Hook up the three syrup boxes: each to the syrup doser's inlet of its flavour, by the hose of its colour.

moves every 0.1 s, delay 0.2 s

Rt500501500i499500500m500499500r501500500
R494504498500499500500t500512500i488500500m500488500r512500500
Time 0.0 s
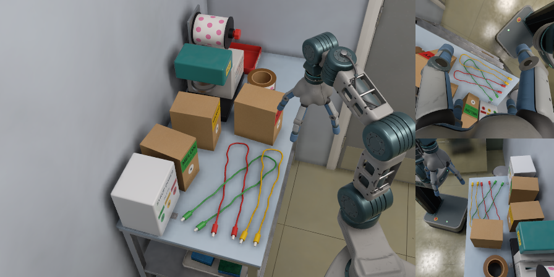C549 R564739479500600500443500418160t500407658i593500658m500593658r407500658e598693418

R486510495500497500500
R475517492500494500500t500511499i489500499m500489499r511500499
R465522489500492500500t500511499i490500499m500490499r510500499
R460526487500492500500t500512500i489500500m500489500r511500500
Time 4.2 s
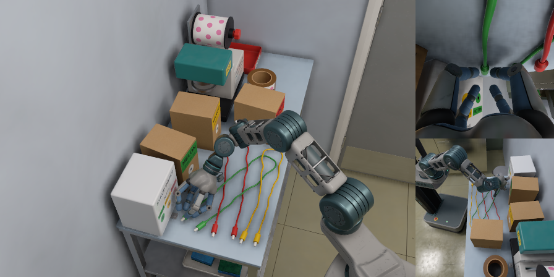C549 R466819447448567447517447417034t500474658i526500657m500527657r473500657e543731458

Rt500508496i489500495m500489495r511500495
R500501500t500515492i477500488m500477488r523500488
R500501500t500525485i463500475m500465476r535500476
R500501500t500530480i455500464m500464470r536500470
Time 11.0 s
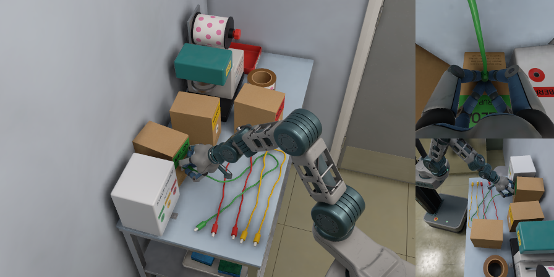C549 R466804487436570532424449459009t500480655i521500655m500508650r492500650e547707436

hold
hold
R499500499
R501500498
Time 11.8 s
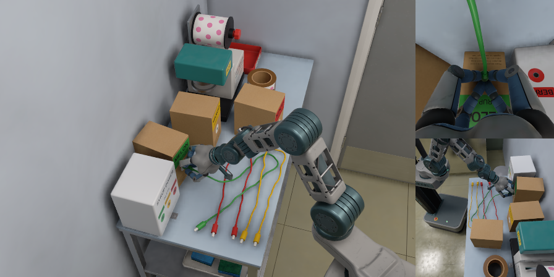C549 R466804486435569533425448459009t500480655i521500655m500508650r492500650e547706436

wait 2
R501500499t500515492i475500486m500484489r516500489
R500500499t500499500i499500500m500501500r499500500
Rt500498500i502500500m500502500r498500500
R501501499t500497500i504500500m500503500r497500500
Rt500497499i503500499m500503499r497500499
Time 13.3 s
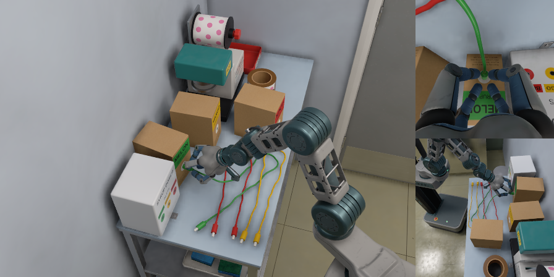C549 R476797481434569531426449457028t500474656i522500655m500521655r479500655e555701431

R509494487501483498500
R506503487500481498500
R506505485500480498500
R506504484501480498500
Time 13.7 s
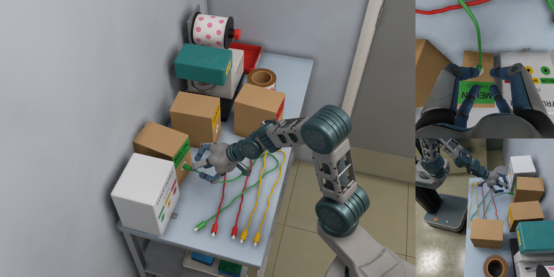C549 R479794475431570519434451443038t500471657i529500657m500528657r472500657e564699431

R505504486501480498500
R504503487501480498500
R504503488501480498500
R505503487501480498500
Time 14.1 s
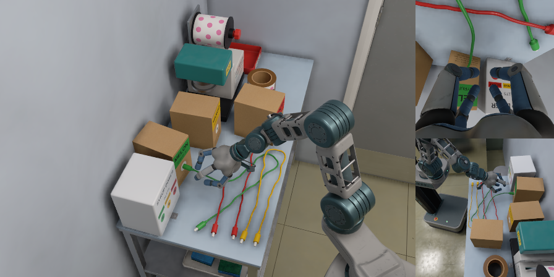C549 R481796469431572500452454425038t500471657i529500657m500528657r472500657e566700437

R505503487500480498500
R505503486500481498500
R505503486501481498500
R504503486501481498500
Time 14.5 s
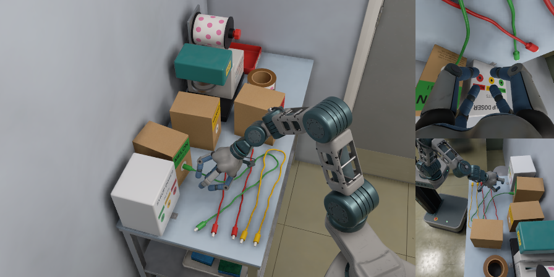C549 R483797462436574481474456414038t500471657i529500657m500528657r471500657e566703443

R504503486501480498500
R504503486501480498500
R504503486501481498500
R504503486500481498500
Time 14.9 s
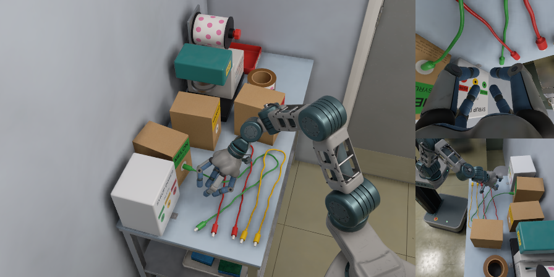C549 R485798456446576466499458409038t500471657i529500657m500528657r471500657e564706447

R504503486500480498500
R504504487501480498500
R503505487501481498500
R503507485501481498500
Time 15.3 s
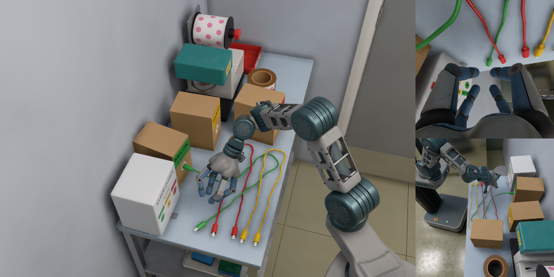C549 R487800450460578453523459412038t500471657i529500657m500528657r471500657e559711450

R504510484501481498500
R504511484501481498500
R504511486501482498500
R503508489501486498500
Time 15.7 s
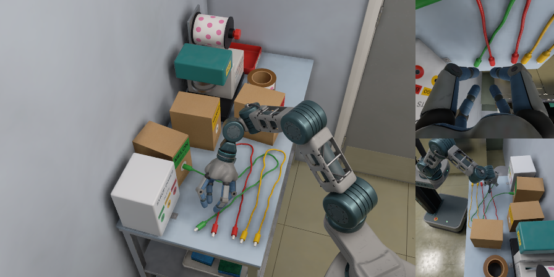C549 R489804443477580445546459421038t500471658i529500657m500528657r471500657e552715451

R502505492500491498500
R501502496500496499500
R501501499500499500500
hold
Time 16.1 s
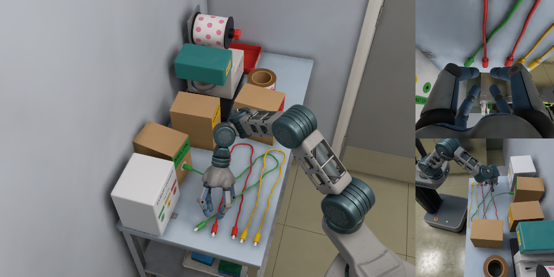C549 R490806439487581443556458428038t500471657i529500657m500528657r471500657e548718451

R500500500
hold
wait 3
R499504497497500501500
R498509493493500501500
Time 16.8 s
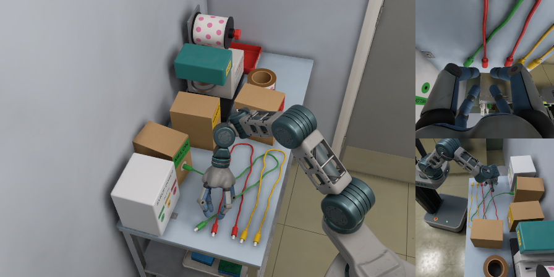C549 R490806439487581443556459428038t500471657i529500657m500528657r471500657e548718451

R498514490489500502500
R498517488487499503500
R498518490489499502500
R498517494493500501500
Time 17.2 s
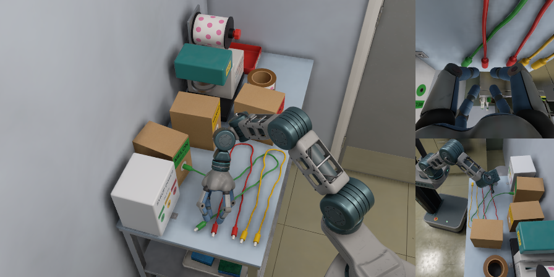C549 R490811435485572432558451435038t500471658i529500657m500528657r471500657e545727456

R499516497
R500515499t500505500i496500500m500496500r504500500
R500510500
R500505500t500504500i496500500m500495500r505500500
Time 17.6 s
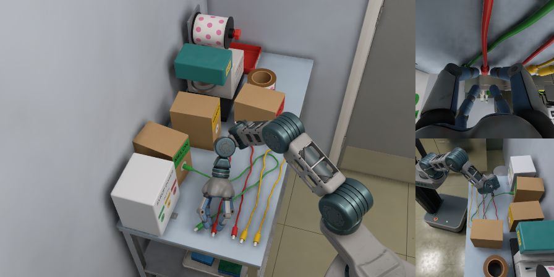C549 R489818433484567428559447438036t500473657i528500657m500528657r472500657e542734459

R500503499t500502499i496500499m500496499r504500499
Rt500513494i481500491m500481491r519500491
R500502499t500524487i465500478m500465478r535500478
R500502499t500531479i454500464m500458466r542500466
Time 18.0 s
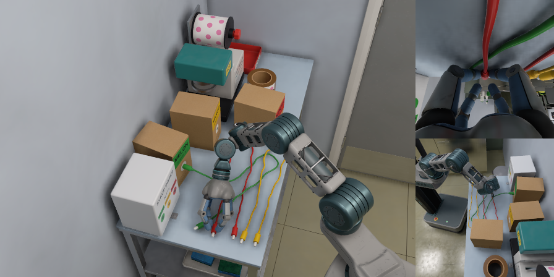C549 R489819434484567428559448438022t500478656i523500656m500519655r481500655e542734459

Rt500530480m500469474r531500474
hold
Rt500527482i454500464
hold
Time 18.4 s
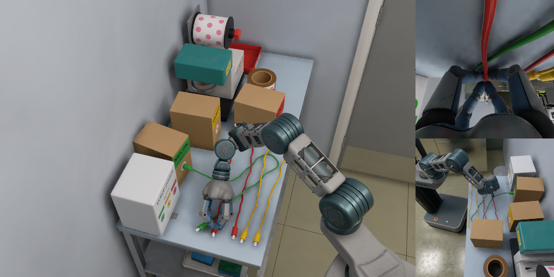C549 R489820433484567428559448438006t500483654i523500656m500508650r492500650e542734459

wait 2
R492494504499503500500
R482486509499506500500
R473477515500509500500t500525484i456500467m500473478r527500478
R471473517500512500500t500519489i461500474m500479484r521500484
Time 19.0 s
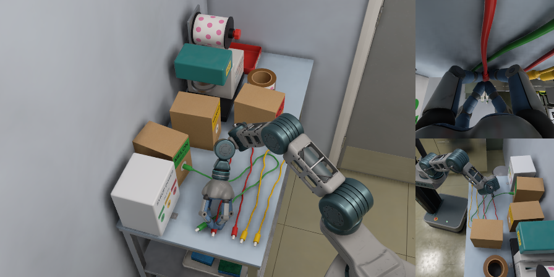C549 R487818435482567428557447437006t500483653i523500656m500508650r492500650e541735459

R480478512500516500500t500514493i468500481m500485491r515500491
R491487506500519501500t500511495i470500483m500488493r512500493
R499491504500520501500t500515492i465500478m500483488r517500488
R500491505500520500500t500519489i461500474m500478484r522500484
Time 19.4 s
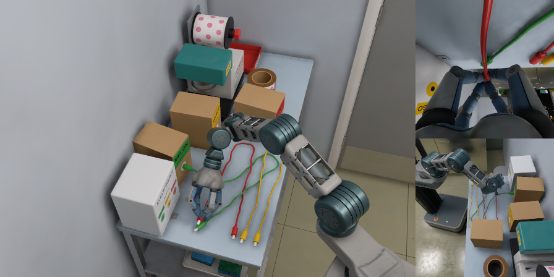C549 R476809440469567433543447427006t500484653i525500657m500509651r491500651e543729458

R500490504500520500500t500518489m500479484r521500484
R500490503500519500500t500518489m500479484r521500484
R500490504500519500500t500521487i457500469m500475480r525500480
R499490504500520500500t500518489i461500473m500479484r521500484
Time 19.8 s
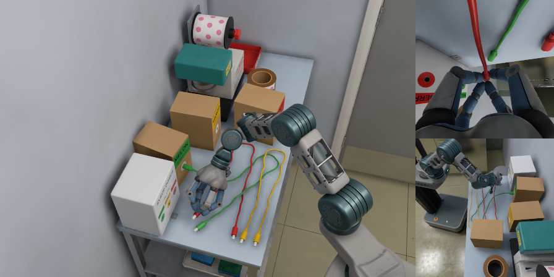C549 R476805442450567445521447418005t500485653i525500657m500509651r491500651e551717453

R500489503501520500500t500514492i465500478m500483488r517500488
R500489503501519500500i466500479m500484489r516500489
R499490503500519500500t500509496i473500486m500491495r509500495
R498490503500520500500t500510495i472500484m500490493r510500493
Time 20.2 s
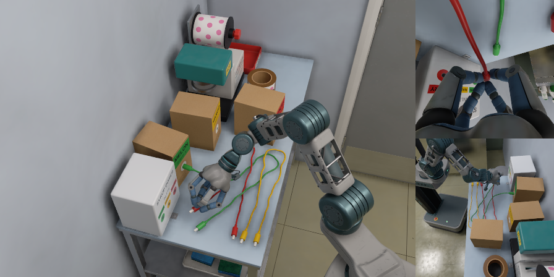C549 R475800445436567462496448415005t500485653i525500657m500509651r491500651e557707445

R499490503500520500500t500513492i467500480m500485489r515500489
R499490503500520499500t500511495i472500485m500489493r511500493
R499490503500519499500t500510495m500490494r510500494
R498489502500519500500t500512494i469500483m500487492r513500492
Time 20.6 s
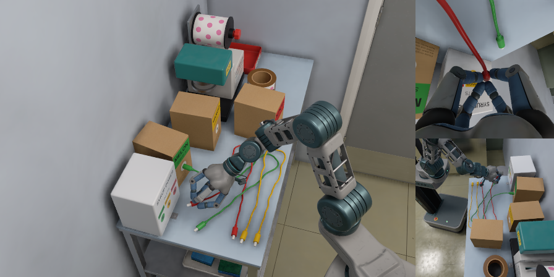C549 R475796447428567481472447420005t500485653i525500658m500509651r491500651e561700434

R498489503500520500500t500515491i464500478m500482488r518500488
R498490503500520500500t500518489i460500474m500478484r522500484
R498490502501520500500t500515491i465500478m500483488r518500488
R498491504501519500500t500518489i460500473m500479484r521500484
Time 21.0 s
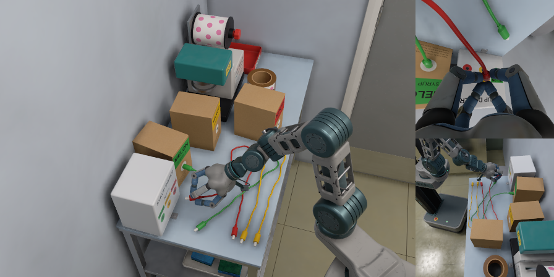C549 R474792448426567502450447431005t500485654i525500658m500509651r491500651e563696421

R495495508500515499500t500520487i456500469m500475480r525500480
R491500514500511499500i457500469
R489505517500506499500t500516490i461500474m500480485r521500485
R490506516t500511494i468500481m500487491r514500491
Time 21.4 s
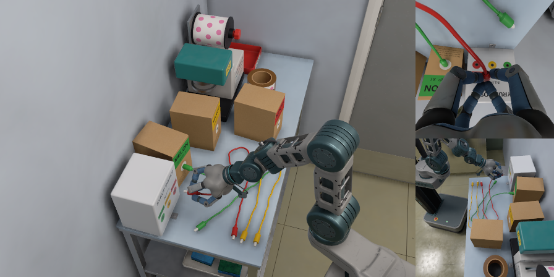C549 R472789452428567520435447445003t500486653i525500658m500508651r491500651e562695413

R494504511t500507497i474500486m500492495r508500495
hold
hold
hold
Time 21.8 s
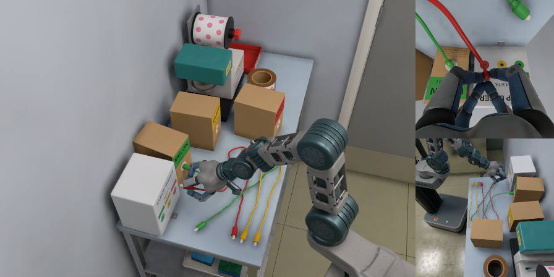C549 R469791458430567523433448447005t500485653i526500658m500509651r490500651e558696416

hold
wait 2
R499508501500501500500
R498517501500503500500
R497524502500504499500
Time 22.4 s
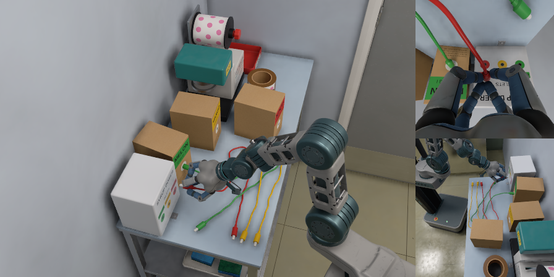C549 R469791457429567523433448447005t500485654i526500658m500509651r490500651e557696417

R497525502500503499500
R496520503500503499500
R494513503
R492506502
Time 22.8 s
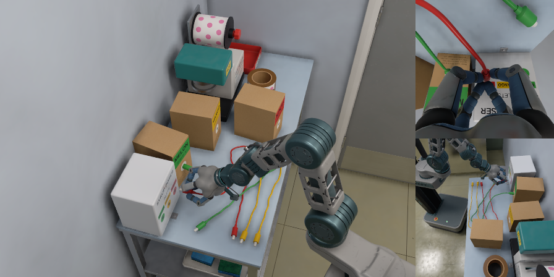C549 R468802459432568526430448451005t500485654i526500658m500509651r490500651e549699420

R491502503
R491500503
R491499503
R491499503
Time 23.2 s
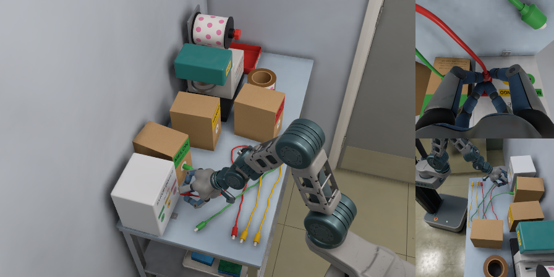C549 R464804460432568527429448451005t500485654i526500658m500509651r490500651e545701421

R492500502
R493499502t500510495i471500484m500489493r511500493
Rt500513493i466500480m500484489r516500489
Rt500516490i462500475m500480485r520500485
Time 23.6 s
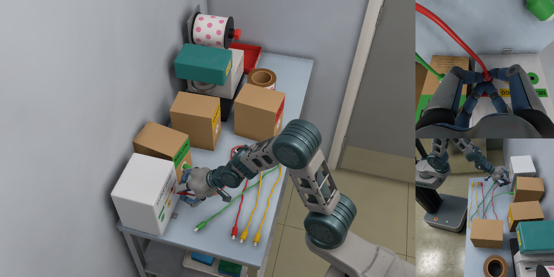C549 R462804461432569526429449451005t500485654i526500658m500509651r490500651e544702422

Rt500519488i458500471m500476482r524500482
Rt500521486i454500466m500473478r527500478
Rt500523484i451500461m500470474r530500474
R493499502
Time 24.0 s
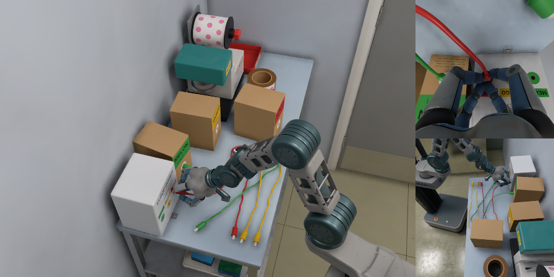C549 R461804461432569526429449451003t500486653i525500658m500508650r491500650e544702422

R489499503
R485499503
R483499504
hold
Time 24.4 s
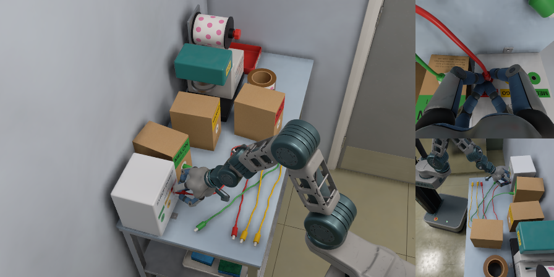C549 R461804461433569526429449452002t500487652i525500658m500508650r491500650e542703422

hold
R492498502
R497498501
hold
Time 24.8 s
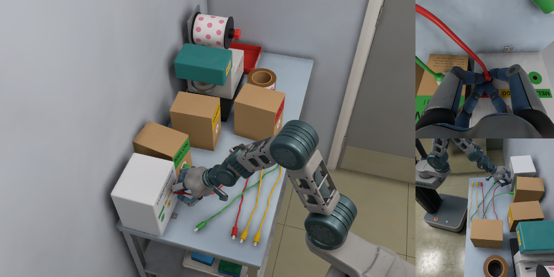C549 R460804461433570526429449452002t500487652i526500658m500508650r491500650e542703422

R497498501
hold
hold
R499498499
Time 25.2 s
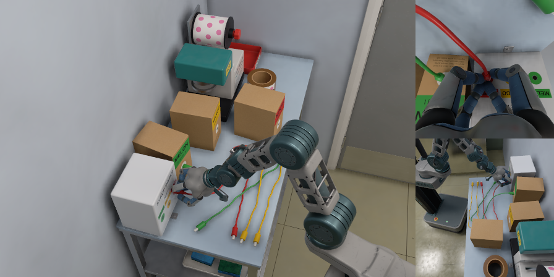C549 R460804461432569526429449451002t500487652i526500658m500508650r491500650e543702422

R502498499
R502498499
hold
hold
R501499499t500512493i471500484m500484488r517500488
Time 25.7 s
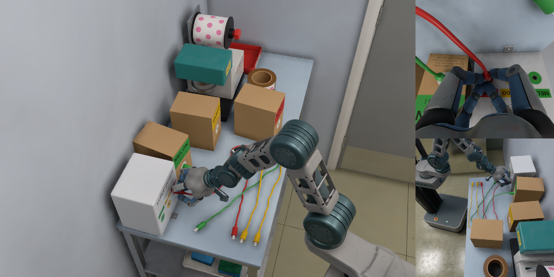C549 R460804461432568527429449451002t500487652i526500658m500508650r491500650e543702422

Rt500499500i501500500m500499500r501500500
R501500499t500498500i502500500m500502500r498500500
Rt500496500i503500500m500503500r496500500
Rt500491502i504500499m500510502r491500502
R503501499t500486504i504500499m500513504r487500504
R504500499t500484505i502500499m500514505r487500505
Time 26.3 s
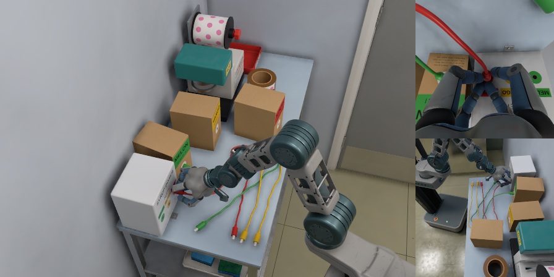C549 R460804461432568527430448451013t500482653i530500658m500514652r486500652e543702422

R506499498t500493504i497500500m500509504
R514495495t500500501m500507503
R523489493t500504500
R527478491499499499500t500502500r498500501
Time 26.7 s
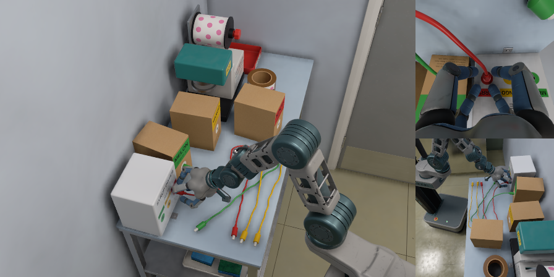C549 R463803460432568527429448451038t500469658i530500658m500526656r474500656e545701421

R525472491500496499500
R517481491500490498500
R510496492500484497500
R506506493500481496500
